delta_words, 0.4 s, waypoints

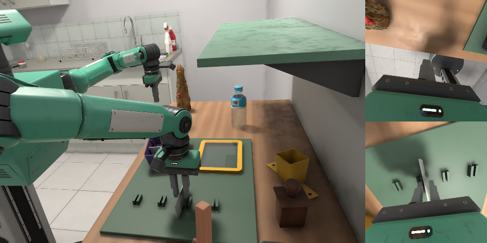R -49 461 573, 0 100 -1, -97 0 25, 17. L -157 388 1144, 1 100 -1, -20 -1 -98, 0. Base. Camera 514, -4 41 91, 100 10 0

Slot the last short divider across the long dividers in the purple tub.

R up 5 close 17 L right 0 B500500500
